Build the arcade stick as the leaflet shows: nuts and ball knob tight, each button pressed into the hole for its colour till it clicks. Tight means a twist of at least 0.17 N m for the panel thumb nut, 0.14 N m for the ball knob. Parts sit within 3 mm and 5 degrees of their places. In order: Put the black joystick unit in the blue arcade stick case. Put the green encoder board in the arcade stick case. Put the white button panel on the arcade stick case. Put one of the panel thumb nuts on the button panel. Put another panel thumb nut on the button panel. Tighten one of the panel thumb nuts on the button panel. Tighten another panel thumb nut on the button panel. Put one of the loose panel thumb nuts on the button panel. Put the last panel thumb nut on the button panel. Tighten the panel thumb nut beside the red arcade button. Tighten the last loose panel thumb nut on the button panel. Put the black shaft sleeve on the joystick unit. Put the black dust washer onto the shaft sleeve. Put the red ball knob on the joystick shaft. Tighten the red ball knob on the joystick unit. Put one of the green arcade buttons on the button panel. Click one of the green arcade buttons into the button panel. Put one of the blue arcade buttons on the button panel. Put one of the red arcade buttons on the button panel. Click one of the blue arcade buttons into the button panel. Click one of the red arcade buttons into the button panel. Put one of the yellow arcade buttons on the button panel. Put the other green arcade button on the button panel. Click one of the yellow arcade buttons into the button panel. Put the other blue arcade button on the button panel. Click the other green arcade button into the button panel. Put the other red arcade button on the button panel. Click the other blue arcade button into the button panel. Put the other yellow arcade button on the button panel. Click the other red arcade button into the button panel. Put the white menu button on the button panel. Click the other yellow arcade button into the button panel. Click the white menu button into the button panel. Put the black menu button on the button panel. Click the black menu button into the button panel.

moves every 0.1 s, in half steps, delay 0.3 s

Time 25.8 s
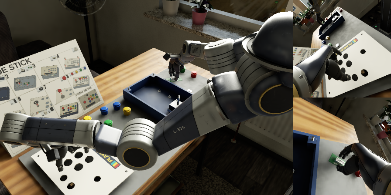C537 R536667515500600500472500596028t515525624i524568626m506568625r490540566l479539559e551589425 L442656378500600500432500427055t515501625i515405626m506457574r490460566l478461560e490607353

Rt500503500i500496500m500495500
Rt499503500i500494500m500495500
Rt499503500m500495500
Rt500501500i500494500m500495500
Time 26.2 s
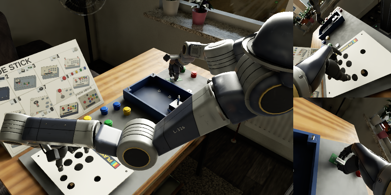C537 R536668515500600500472500596017t516530624i524561626m506562625r490540566l479539559e552590425 L442656378500600500432500427055t515501625i515405626m506457574r490460566l478461560e490607353

Ri500498499m500499500
R494504503t501513496i499494497m499496497r500500499l500500499
R494496503t503525491i497490495m499491495r500500497l500500497
R495482505t504531487i497486494m499487493l501500497
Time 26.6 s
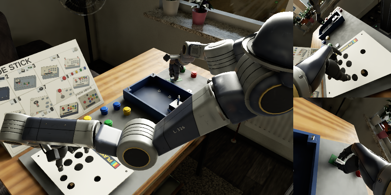C537 R536668515500600500472500596012t515531624i524557626m507558626r490540566l479539559e552590425 L442656378500600500432500427055t515501625i515405626m506457574r490460566l478461560e490607353

R495472505i497485494r500500497
R495468505i497484494m499486493r500500497l501501498
R495470505l501500498e491470457
R495486505r500500497l500500498
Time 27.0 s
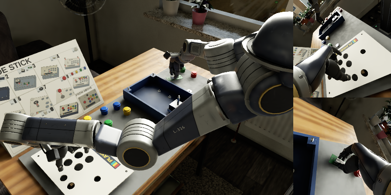C537 R536665515500600500472500596009t515533624i524556625m506557625r490540563l479539557e551588424 L442656378500600500432500427055t515501625i515405626m506457574r490460566l478461560e490607353

Rl500500498
R497506504r500501497l500500498
hold
R495504505500498500500r500501498l500501498
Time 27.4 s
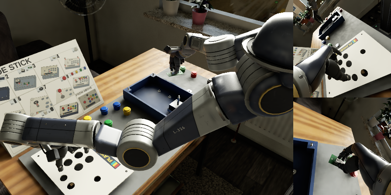C537 R536658515500600500472500596008t515533624i525556626m506557625r490540560l479540554e550585423 L442656378500600500432500427055t515501625i515405626m506457574r490460566l478461560e490607353

R492500499500490500500
R491496493500482498500
R488492487500474498500i495484493r500501499l500501499
R488490481500468500500
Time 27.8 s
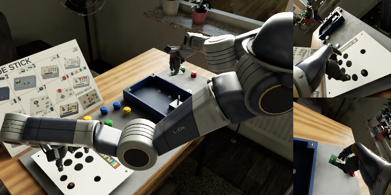C537 R536658515500600500470500595008t515533624i525556626m506557625r490541557l479540552e550585423 L442656378500600500432500427055t515501625i515405626m506457574r490460566l478461560e490607353

R488488481500464500500e510512450
R486486482500462500500r499501499e509508457
R488488481498464500500
R488490481498464500500
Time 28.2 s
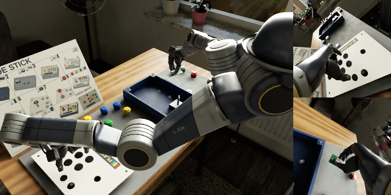C537 R535655511500600501453499589008t515533624i522556626m506556625r490542556l478541551e551587420 L442656378500600500432500427055t515501625i515405626m506457574r490460566l478461560e490607353

R486490482498464500500
R486490482500464500500
R487492479500464502500
R487492479498464502500e505502473
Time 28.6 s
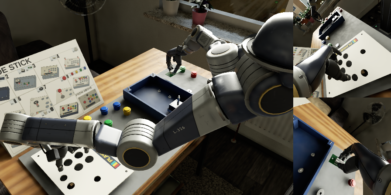C537 R532651505500600501428499569008t515533624i522556626m506556625r490543556l478542551e552590418 L442656378500600500432500427055t515501625i515405626m506457574r490460566l478461560e490607353

R488492481498464500500
R485492480498464500500t502529488m500488494
R485494480498464500500
R485496480498464500500
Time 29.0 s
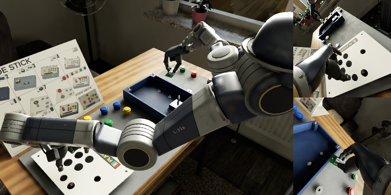C537 R530647500499600502412498547008t515533624i522556626m506556625r490543556l478542551e553592418 L442656378500600500432500427055t515501625i515405626m506457574r490460566l478461560e490607353

R485498478498464500500e501500478
R485500478500464500500e501500478
R485502480500464502500e504504479
R485504480498464502500e506506479
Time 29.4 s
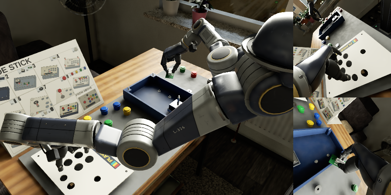C537 R527645494498600501402498520008t514533624i522556626m507557625r490543556l478542551e554594420 L442656378500600500432500427055t515501625i515405626m506457574r490460566l478461560e490607353

R485510480498464500500e506506481
R485516480498464500500e506508481
R488522483498464500500e508512483
R488528487498464500500e508514487
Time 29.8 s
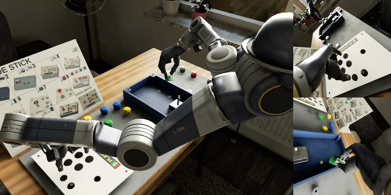C537 R525645488497600501400497496008t514533624i522556626m507557625r490543556l478542551e554595423 L442656378500600500432500427055t515501625i515405626m506457574r490460566l478461560e490607353

R489532491498464500500e509514489
R491534495498464500500e509514493
R494534501500464500500e509516495
R494534503498464502500e509516495
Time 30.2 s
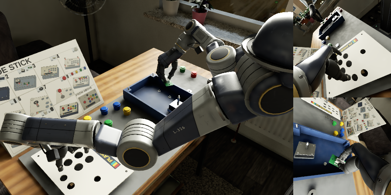C537 R522649483497600499406497465008t514533624i522556626m507557625r490543556l478542551e555597426 L442656378500600500432500427055t515501625i515405626m506457574r490460566l478461560e490607353

R495532505498470502500e507512493
R495528507498476500500
R495526507500486500500
R495526507500494500500
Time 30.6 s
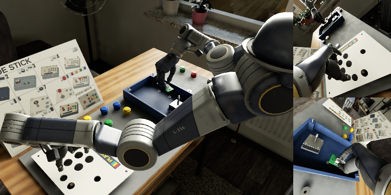C537 R522656481497600498420496441008t514533624i522556626m507557625r490543556l478542551e557599433 L442656378500600500432500427055t515501625i515405626m506457574r490460566l478461560e490607353

R495522507i499484493m498487493
R495516507
hold
R495508509t504529488i497487494
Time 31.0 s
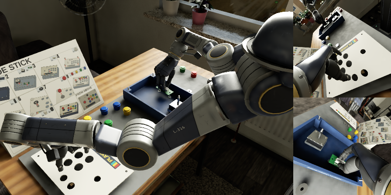C537 R521660481497600498426496433008t514533624i522556626m507557625r490543556l478542551e558600437 L442656378500600500432500427055t515501625i515405626m506457574r490460566l478461560e490607353

hold
hold
hold
hold
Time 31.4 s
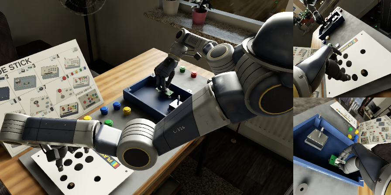C537 R521661481497600498426496433008t514533624i525555625m507557625r490543556l478542551e559601438 L442656378500600500432500427055t515501625i515405626m506457574r490460566l478461560e490607353

hold
L494510501
L496516497500498498500
Rt506529487m498486492 L496526498
L492534501500500500500
L490542503
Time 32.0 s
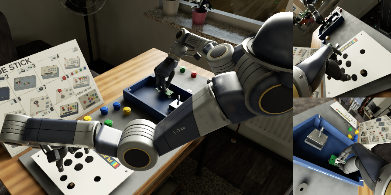C537 R521661481497600498426496433008t514533624i525555625m507557625r490543556l478542551e559601438 L442657377500600500432500427055t515501625i515405626m506457574r490460566l478461560e491607353

L491544505
L493538505500500498500
Rt504529488i496485494m500487494 L492530503t500497500i500504500
L492520503t500489500i500511500
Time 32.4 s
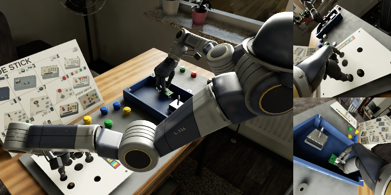C537 R521661481497600498426496433008t515533624i525556625m505557625r490543556l478542551e559601438 L443664377500600500432500426055t515501625i515405626m506457574r490460566l478461560e491608353

L494516503t500489500i500511500
Lt500501500i500499500
Lt501490500i501509500m500500498r500500498l500500498
Lt502477499i502522499m500500497r500500497l501500497
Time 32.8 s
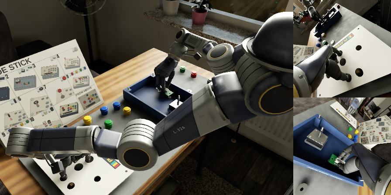C537 R521661481497600498426496433008t515533624i525556626m505557625r490543556l478542551e559601438 L443667377500600500432500426049t515498625i515410626m506457574r490460566l478461560e490607353

Lt502467497i502531496m500500497r500500497
Lm500500497r500500497l501499497
Lt502466495i502532494m500500497r500500497
R497510506500502500500 Lm500500497r500500497l501500498
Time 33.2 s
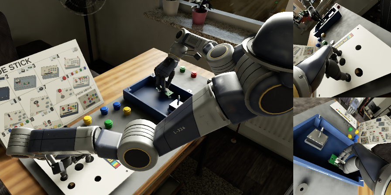C537 R521661481497600498426496433008t515533624i525556626m505557625r490543556l478542551e559601438 L443668377500600500432500426046t515495625i516413626m506457573r490460565l478461558e491608353

R497512506500506500500 L491506505m500500497r500500497l500500498
R497512506498506500500 L491502505m500500497l500500498
R495514507498506500500 L490494503i503531495m500500497r500499497l500500498
R495516507 L488480503
R497518506 L489468505500500500500m500499497r500499498l500499498
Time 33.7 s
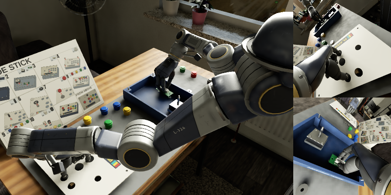C537 R521662481497600498424496435008t515533624i525556626m505557625r490543556l478542551e559601437 L443668377500600500432500426044t515495624i515415625m506456568r490460560l479460554e491608353

R497520508 L489462505
R497520508 L493468505
R497518508t504528488i496484493m500486493 L492482503m500499499r499499499l500499499
R497514506500500498500
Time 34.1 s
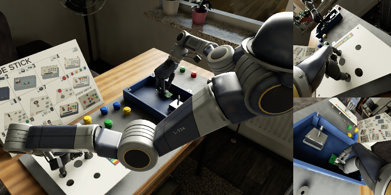C537 R521663481496600498423496437008t515533624i525556626m505557625r490543556l478542551e559602437 L443662377500600499432500426044t515495624i516415625m506456564r490459558l479460552e491608353

L491504505
Lr500498499
hold
hold
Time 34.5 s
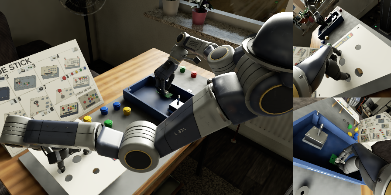C537 R521665481496600498423496437008t515534624i524556626m506557625r490543556l478542551e560602437 L443657376500600499432499426045t515495624i516415625m506455563r490458556l478458551e491608353

R499512506500496502500
R499512506503492506500
R501512506505490507500
R501510506505490505500
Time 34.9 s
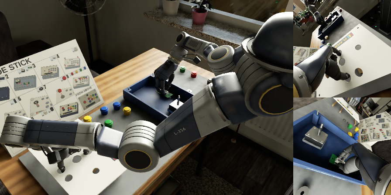C537 R521665481497600498422496437008t515534624i524556626m507557625r490543556l478542551e560602437 L443658377500600499432500426045t515495624i516415625m506455562r490457556l478458550e491608353

R499510506
hold
R497512506
R497512504
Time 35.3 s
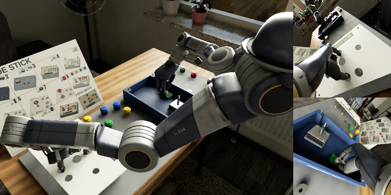C537 R521664481492600501427495432008t515534624i525556626m506557625r490543556l478542551e560603437 L443658377500600499432500426045t515495624i516415625m506455562r490457556l478458550e491608353

R498512504
R500512504
hold
R503512506
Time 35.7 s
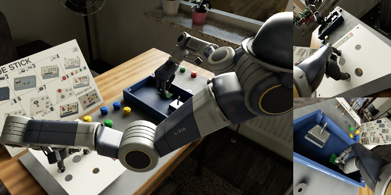C537 R521664481492600501427495432008t515534624i524556626m506557625r490543556l478542551e560603437 L443658377500600499432499426045t515495624i516415625m506455562r490457556l478458550e491608353

R503512508
R501512510
hold
R493508509t505528488m499485492
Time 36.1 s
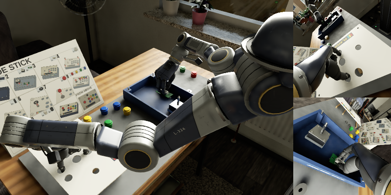C537 R521664481492600501427495432008t515534624i524556626m506557626r490543556l478542551e560603436 L443658377500600499432500426045t515495624i516415625m506455562r490457556l478458550e491608353

R491508507
R491508505
R495508505
R498506504
